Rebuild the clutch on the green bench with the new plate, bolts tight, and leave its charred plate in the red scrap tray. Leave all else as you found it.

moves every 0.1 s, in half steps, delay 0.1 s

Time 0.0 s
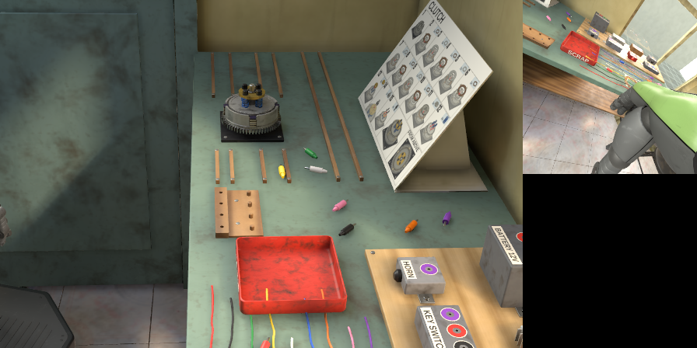C531 R399653470500600500598500479096t515488623i521606624m504606625r487607622e331547474

hold
Rm500498500
Ri498500500m500481499r500489501
Ri496500500m500456485r500458494
Ri495500500m502445462r502437467
Rm502459456r503449447
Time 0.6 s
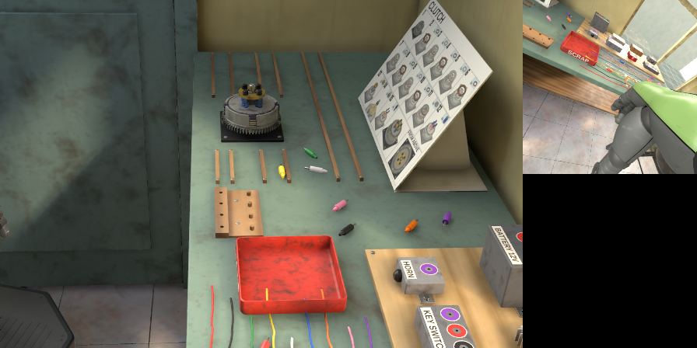C531 R399653470500600500598500479086t515488623i518605624m504572617r487577620e331547474

Ri498500500m502483469r502478457
Rm501496487r501496479
Rm500499494r500499493
Rm500500496r500500495
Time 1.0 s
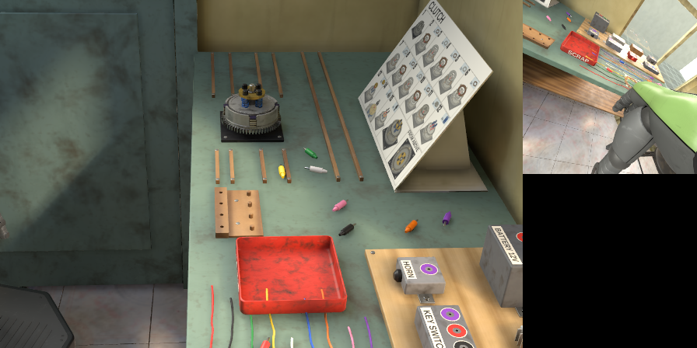C531 R399653470500600500598500479072t515488623i515605624m506544577r490539569e331547474

R500494500m500500497
R500480500e500482500
R500466500e500468500
R499462503e500464500
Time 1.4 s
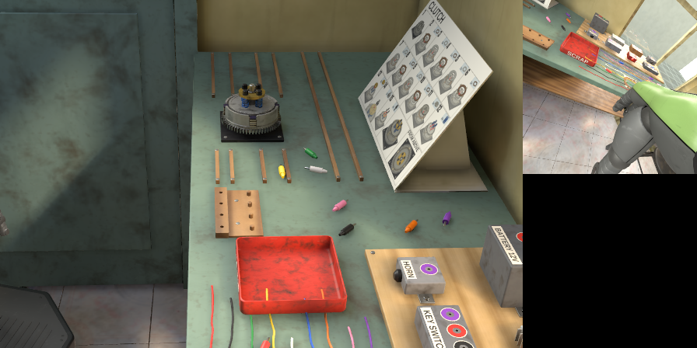C531 R399649470500600500598500479072t515488623i515605624m506544575r490540566e331543474

R499472503e500472500
R498488501e500488500
hold
hold
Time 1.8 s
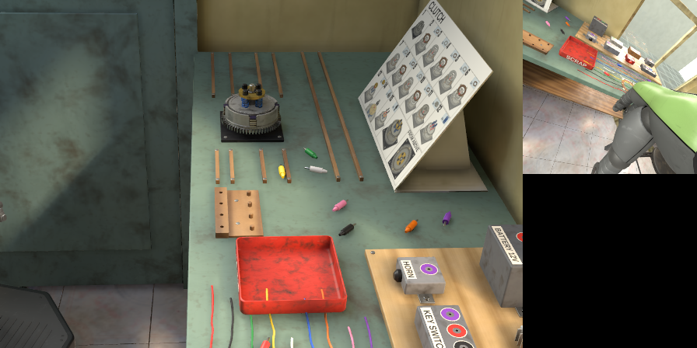C531 R399646470500600500598500479072t515488623i515605624m506544575r490540566e331539474

hold
hold
B502500500
B510500500
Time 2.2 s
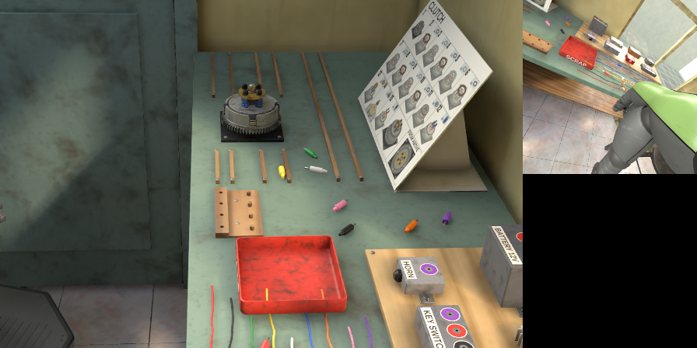C531 R399646470500600500598500479072t515488623i515605624m506544575r490540566e331539474

B524500500
B539500500
B551500500
B559500500
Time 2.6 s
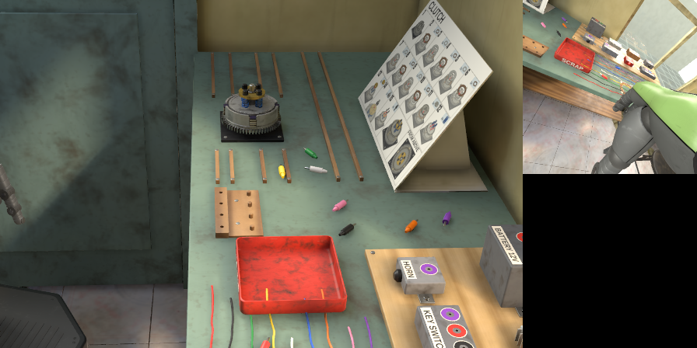C531 R409645468500600500598500479072t515488623i515605624m506544575r490540566e339540472

B562500500
B561500500
B555500500
B546500500
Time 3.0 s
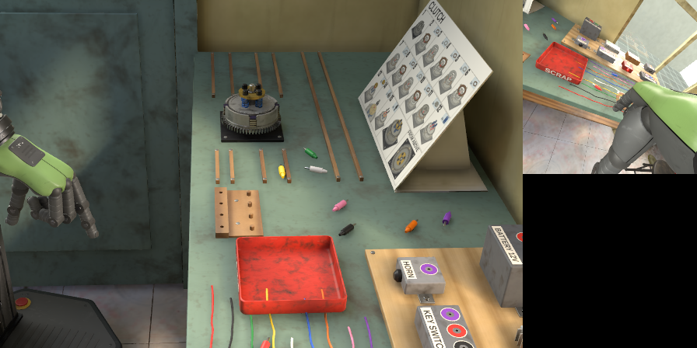C531 R438646462500600500598500479072t515488623i515605624m506544575r490540566e369539466

B532500500
B517500500
B505500501
B499500506
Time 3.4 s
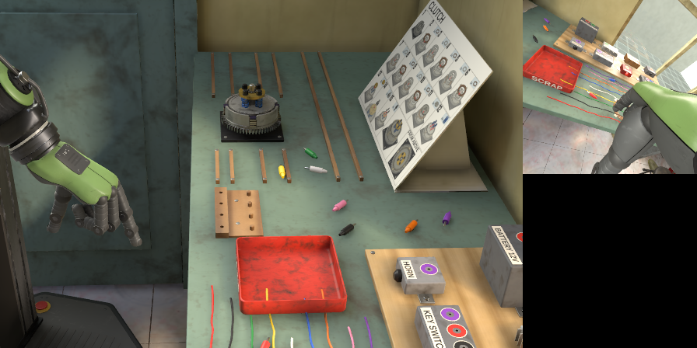C531 R447646460499600500598501479072t515488623i515606624m506544575r490540566e378539464

B499500513
B500500520
B500500527
R508500502 B500500534
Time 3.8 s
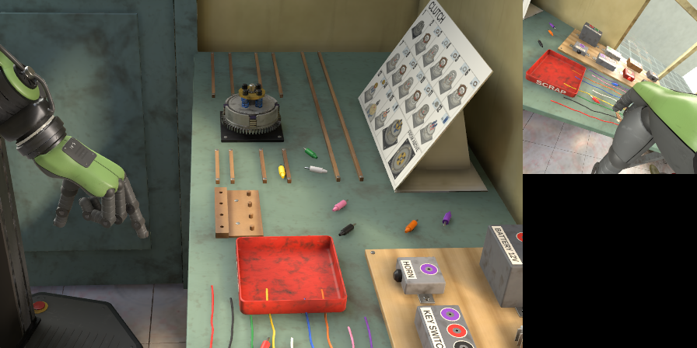C531 R451646463500600500599500483072t515488623i515605624m506544575r490540566e382539465

B500500540
B500500545
B500500550
B500500556
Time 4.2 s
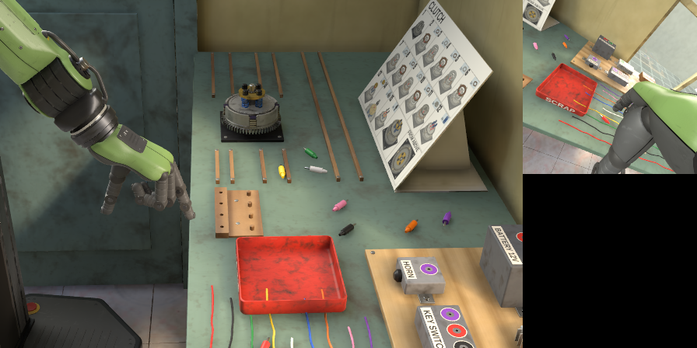C531 R466646474500600500600500495072t515488623i515606624m506544575r490540566e396539467

B500500561
B500500566
R499498503 B500500570
R499498503 B500500574
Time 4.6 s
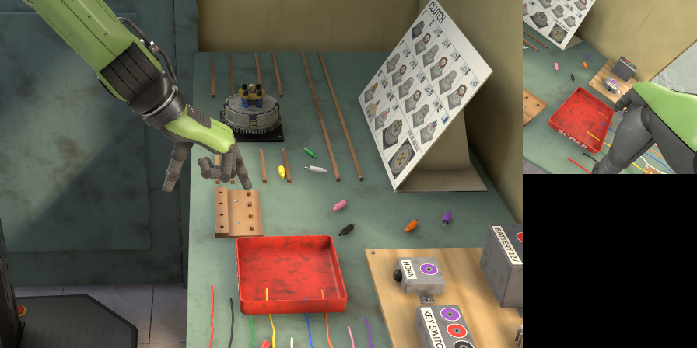C531 R486646494500600500599500513072t515488623i515606624m506544575r490540566e417539474

B500500578
B500500581
B500500584
B500500586
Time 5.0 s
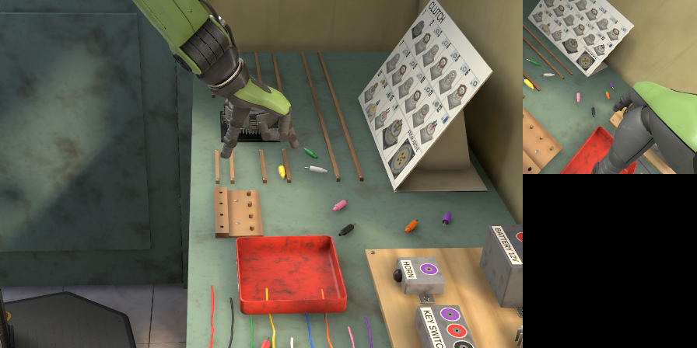C531 R506646524500600500594500535072t515488623i515606624m506544575r490540566e443539489

B500500588
B500500589
B500500590
B500500590
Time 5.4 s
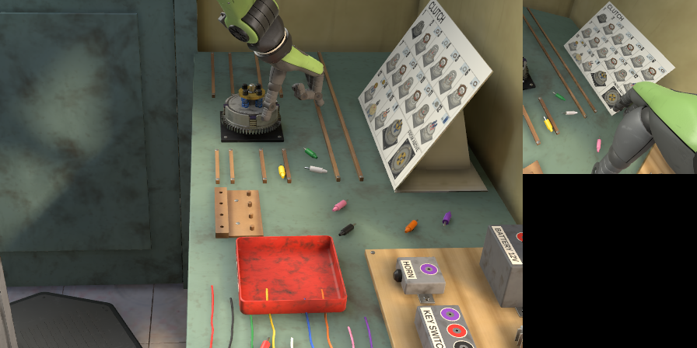C531 R519646561500600500582500557072t515488623i515606624m506544575r490540566e467539511

B500500590
R498498501 B500500589
B500500587
B500500585
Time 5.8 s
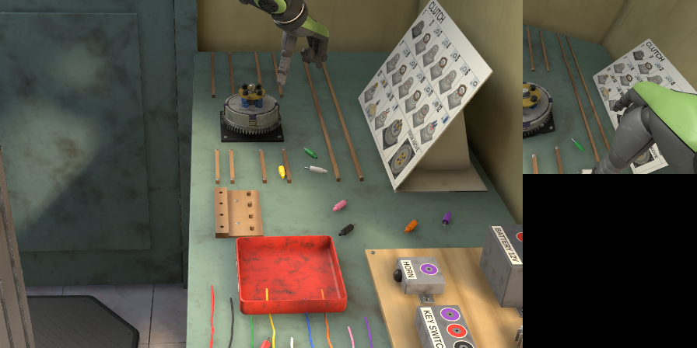C531 R522646606500600500562500578072t515488623i515606624m506544575r490540566e488539547

B500500583
B500500581
B500500577
B500500573
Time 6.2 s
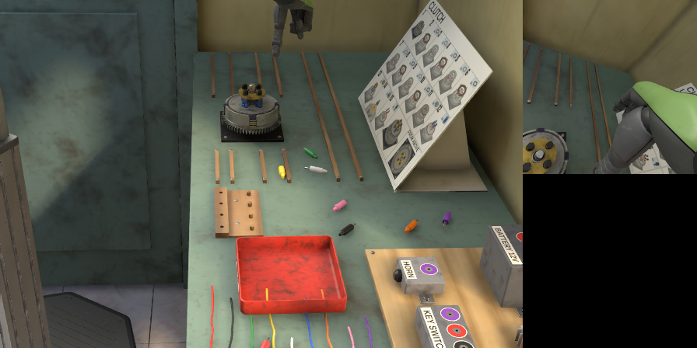C531 R516646638500600500545500589072t515488623i515606624m506544575r490540566e494539570

B500500569
B500500565
R499500498 B500500560
B500500554
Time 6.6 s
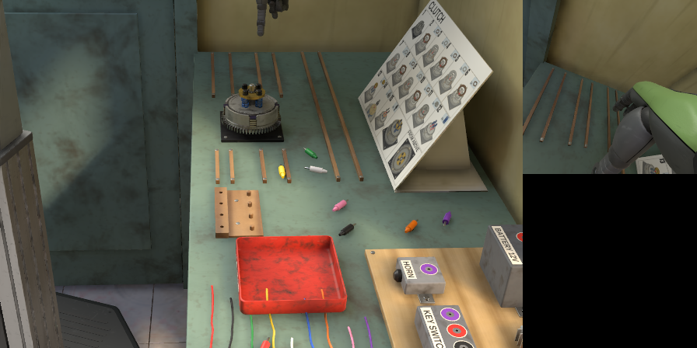C531 R505646667500600500526500596072t515488623i515606624m506544575r490540566e497539596

B500500549
B500500543
R502500499 B500500537
B500500531
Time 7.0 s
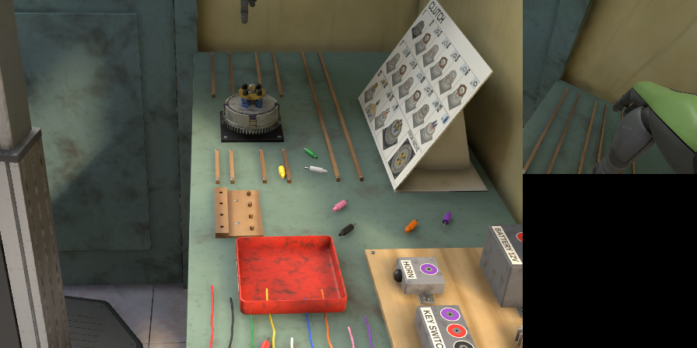C531 R493646685500600500513500599072t515488623i515606624m506544575r490540566e495539615

B500500525
B500500518
R501500497 B500500511
B499500504
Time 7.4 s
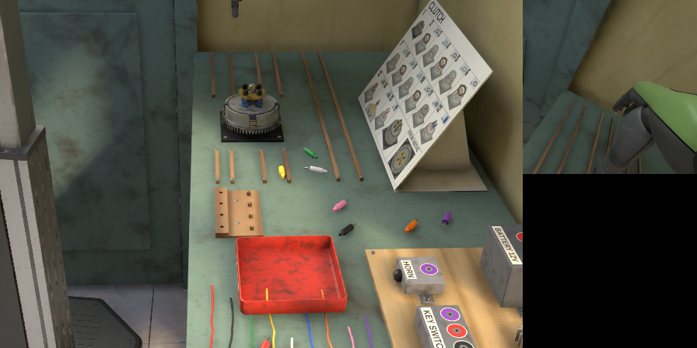C531 R487646693500600500506500600072t515488623i515606624m506544575r490540566e493539625

B492500501
B479500499
B463500500
B450500499
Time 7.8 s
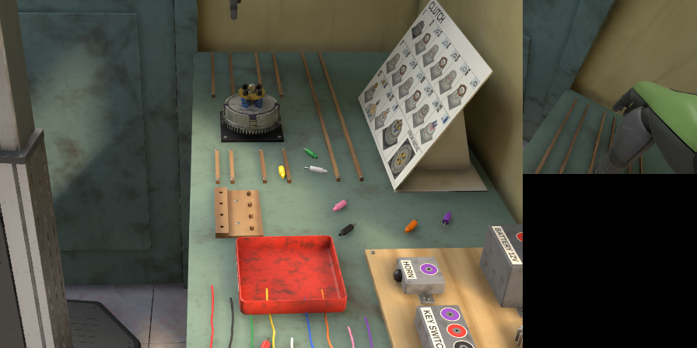C531 R487647687500600499506501600072t515488623i515606624m506544575r490540566e493539617

B442500500
B439500499
B440500500
B446500500
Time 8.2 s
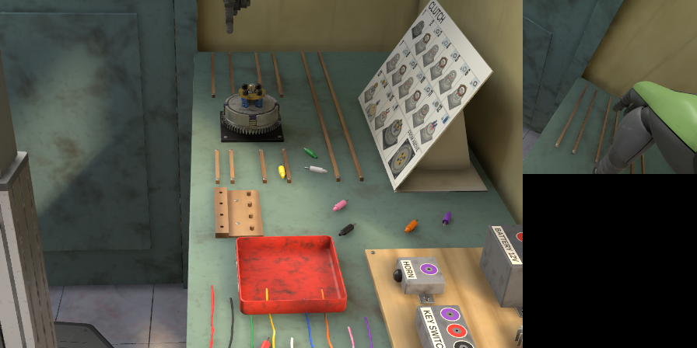C531 R485646663500600500506500600072t515488623i515606624m506544575r490540566e492539599

B456500500
B470500500
B485500500
hold
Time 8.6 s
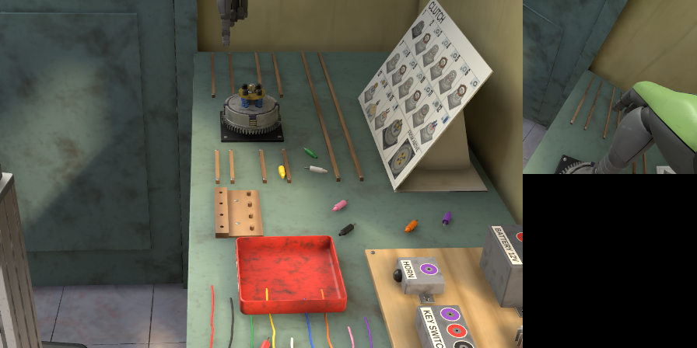C531 R484645646500600501506499600072t515488623i515606624m506544575r490540566e490540579

hold
hold
hold
hold
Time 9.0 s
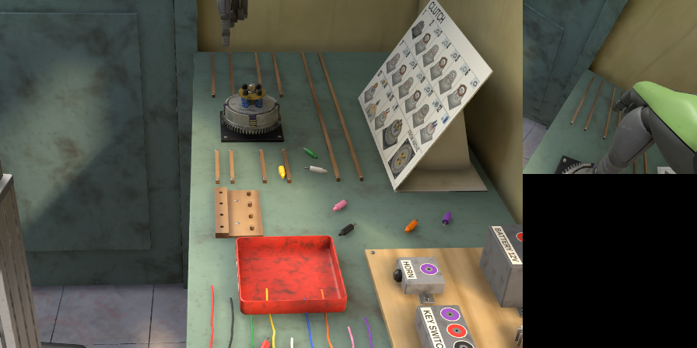C531 R485646648500600500506500600072t515488623i515606624m506544575r490540566e490540579

hold
hold
hold
hold
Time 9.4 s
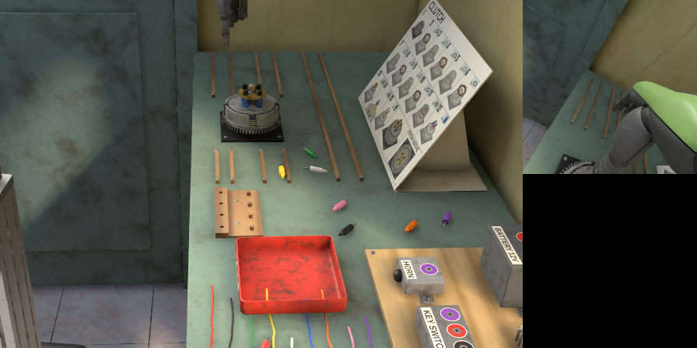C531 R484646647500600500506500600072t515488623i515606624m506544575r490540566e490540579

hold
R512494504502506496500t500506502i500494502
R530490511507514493500t500512501i500489501
R550482516514524488500i500488501
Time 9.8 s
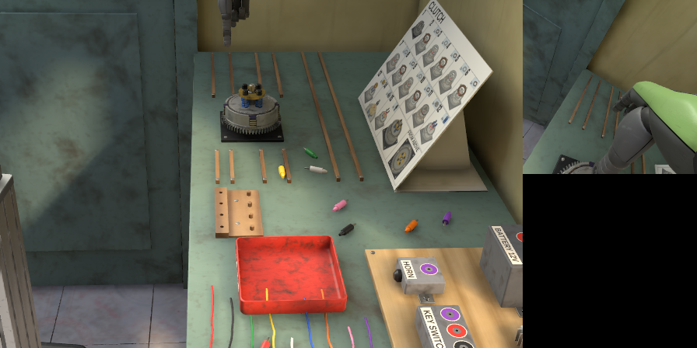C531 R486645648502600501509499600067t515491624i515602625m506544575r490540566e490539579

R566478515520532486500t500511500i500489500
R589470509526544482500t500511500i500488500
R602466500530554479500t500512500i500488500
R605470486531564481500t500512500i500489500
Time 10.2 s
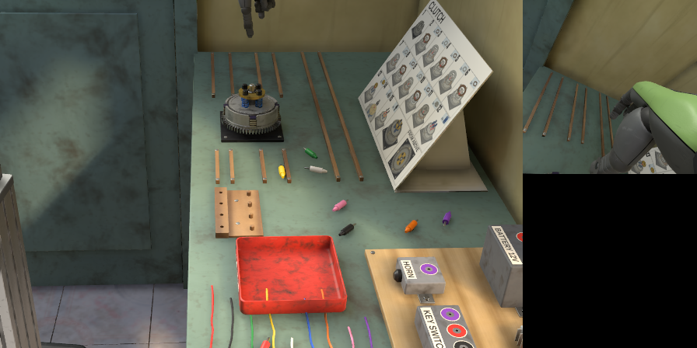C531 R502640651514598514533482593043t515506625i516585626m506544575r490540566e492544571

R597480472527568483500t500511500i500488500
R579494460522570490500t500510500i500488500
R559508455517568496500t500509500i500488500
R534524454513566501500t500509500i500494500
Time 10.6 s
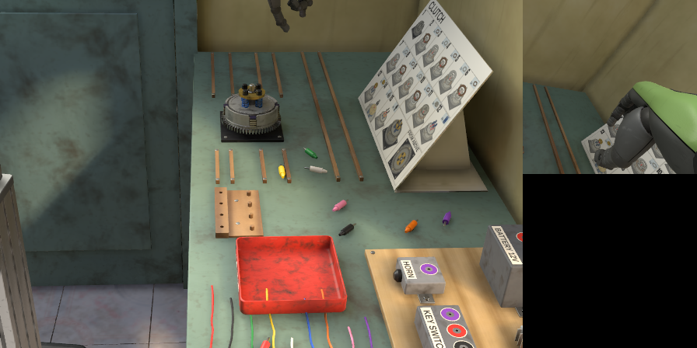C531 R522637645532593520569463562023t515519625i516571626m506544575r490540566e491560558

R512534458507564507500t500506500
R487542460504562512500t501509498i501489497m500500499r500500499
R466550465500558517500t500502500i500498500m500500499r500501500
R440556473494554523500t500507498i500493498
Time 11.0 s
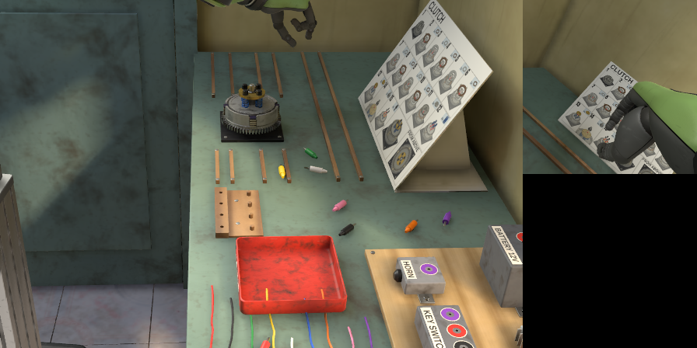C531 R522645636533594509591466524008t516529624i516561624m506544574r490540566e482585553

R420556483492550527500t501516495i502486495m500500497r500501498
R416546495492540527500t500501500i500499500m500500501r500499500
R425534501492530523500t499494502i498508502r500499501
R442524504493518517500t499491503m500500502
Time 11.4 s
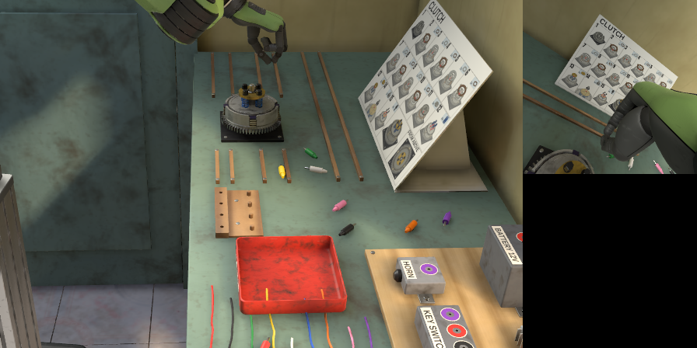C531 R506656633516599497599484494000t516536622i517555623m506544573r490540565e469603561

R457516505495512513500i499506501
R478508503
hold
R498500501500500500500
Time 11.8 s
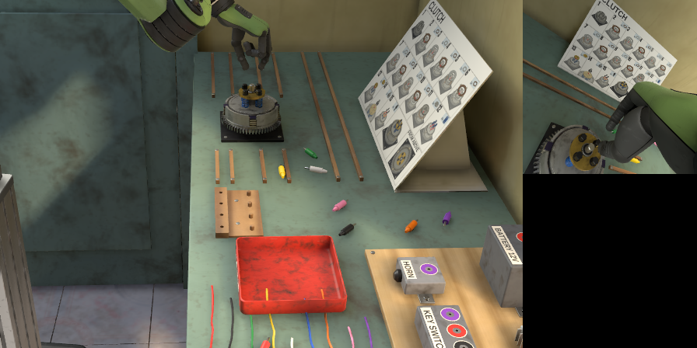C531 R498659634507599493599492487009t515529624i515564625m506544574r490540566e464609566

hold
R500502500
R499512498503500501500
R499522498504500502500
R499534498505502504500
R499540498507502503500
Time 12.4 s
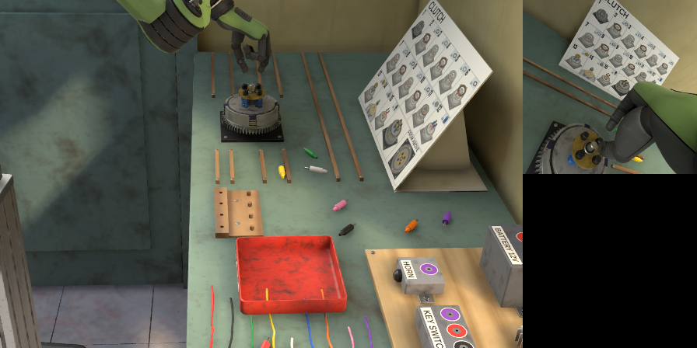C531 R498661633507600494599492487009t515529624i515564625m506544574r490540566e463610565

R499538498505500504500
R500528500504500502500
R500520500502500503500
R500514500
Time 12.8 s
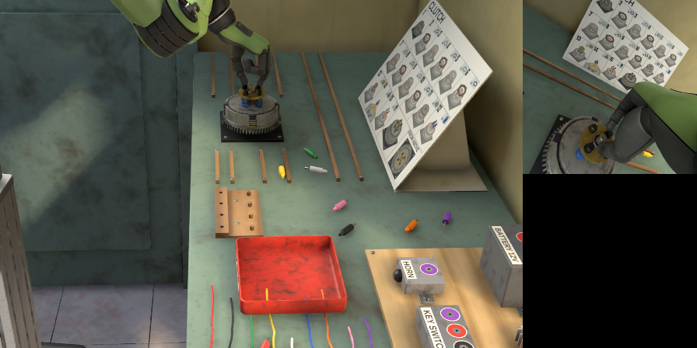C531 R498669633504600497599496486009t515529624i515564625m506544574r490540566e461612565

R500508500
hold
hold
Ri499501501
Rt500504500i500498501
